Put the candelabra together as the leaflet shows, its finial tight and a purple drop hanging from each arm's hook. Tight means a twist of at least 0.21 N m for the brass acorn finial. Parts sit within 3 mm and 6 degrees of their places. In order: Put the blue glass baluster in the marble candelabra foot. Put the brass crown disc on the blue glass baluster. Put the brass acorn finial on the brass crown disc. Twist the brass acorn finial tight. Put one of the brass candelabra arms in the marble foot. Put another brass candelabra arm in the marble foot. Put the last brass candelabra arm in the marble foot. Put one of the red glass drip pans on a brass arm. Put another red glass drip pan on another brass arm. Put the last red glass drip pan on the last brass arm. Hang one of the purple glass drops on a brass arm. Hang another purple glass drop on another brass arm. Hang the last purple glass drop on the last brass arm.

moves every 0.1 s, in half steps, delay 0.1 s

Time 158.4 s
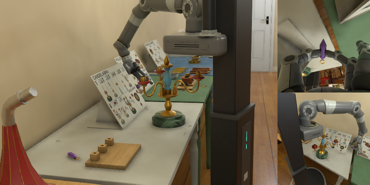C514 R491618778528594482570493571011t500480657i530605671m500513660r470604671e517493728

R501440513500502500500
R501440513
R500440512
R500440512i500502499
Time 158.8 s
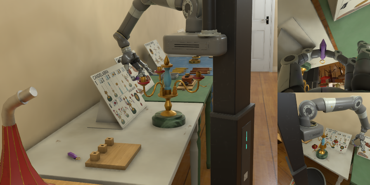C514 R491606781528594482570493571011t500480657i530607670m500513660r470606670e518486727

R501440511499502498500
R501440511i500503498r500501500
R500440509i500503497
R499440507
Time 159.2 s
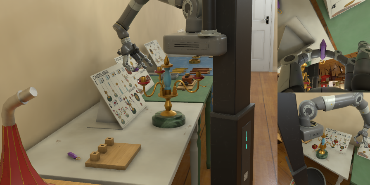C514 R491591784528594481571493570011t500480657i530610669m500513660r470608670e519477725

R499438507i500501499e511472496
R499440507i500497502
R502440508500502500500
R501440506
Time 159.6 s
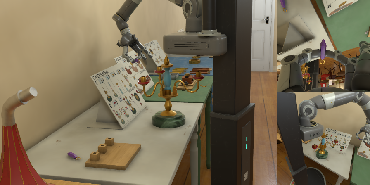C514 R491578786528594482572493570011t500480657i530609669m500513660r470608670e521470724

R500442504
R499450503
R501472502
R501490502
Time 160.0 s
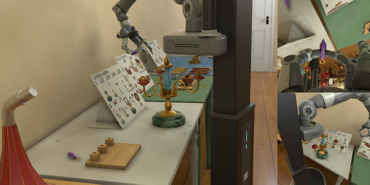C514 R491567786528594482572493569011t500480657i530608670m500513660r470608670e522466722

R500500500
hold
hold
hold
R506498490
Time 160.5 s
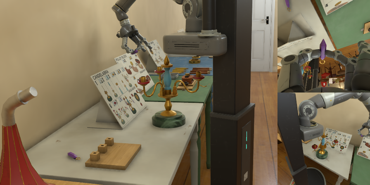C514 R491567786528594481572493569011t500480657i530608670m500513660r470608670e522466722

R512498477497502499500
R524518452492510493500
R535542432483518487500
R542562419469526478500
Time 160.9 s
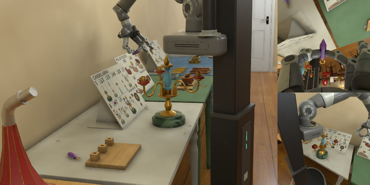C514 R494569780529593478574493567011t500480657i530608670m500513660r470608670e523463721

R548570411456532472500t500503499i500498501m500496498r500499501
R551574407450534473500i500496502m500495498r500497502e499602542
R554576405449536474500t500504499i500494503r500495503e512608541
R558574403446536478500t500504498i500493504m500494497e524610539
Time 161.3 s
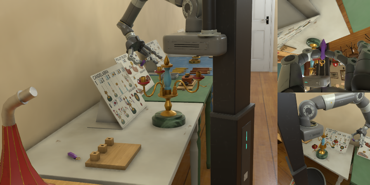C514 R506585758536572441588496548011t500480658i530605671m500513660r470606671e522483729

R556572404446536482500t500505498i500492504m500493496r500496502
R552564409454532487500i500493503m500492496r500496502
R547554416466526492500t500505498i500495502r500496502
R532538431482516496500r500495502
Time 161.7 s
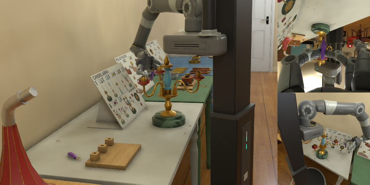C514 R516598739526544414596498528010t500480658i530598675m500513660r470602673e528499734

R519524448i500499501
R507510471500500500500r500496502
R502504487r500497501
Ri500499500m500493497
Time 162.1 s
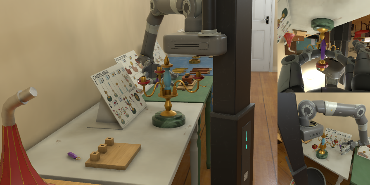C514 R521604726520536409598498521010t500480658i530595676m500513660r470596676e530500735

Rt500503499i500501499m500495498r500500499
Ri500505497m500496498r500506497
Ri500509496r500509496
R501500497i500509496r500509496
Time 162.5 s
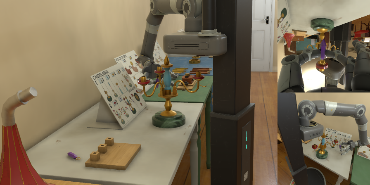C514 R521604726520536409598498521010t500480658i530597675m500513660r470597675e530500735

R502504487498502501500i500507497r500507497
R503508477499502503500
R505510476501502502500
R504508479i500501499r500501499
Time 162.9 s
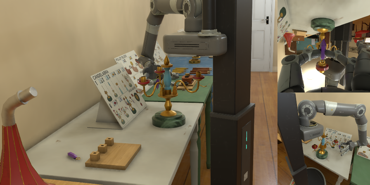C514 R522605723519536409598499520010t500480658i530606671m500513660r470606671e530499735

R504508486
R501508493
R501506497
hold
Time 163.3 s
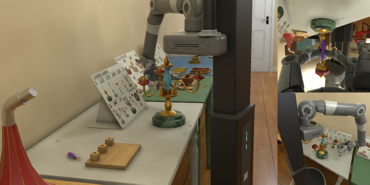C514 R522607720519536409598499520010t500480658i530606670m500513660r470607670e530499735

hold
Rt500502499m500497499
Rt500501500m500499500
R499498503t500499500m500501500
Rt500498500m500502500
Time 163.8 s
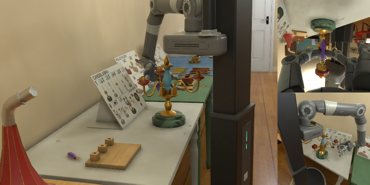C514 R522607720519536409598499520011t500480658i530607670m500514661r470607670e530499735

Rt500496500m500504500
Rt500495500m500505500
Rt500491500i500509494m500511499r500509494
Rt500494499i500513491r500513491
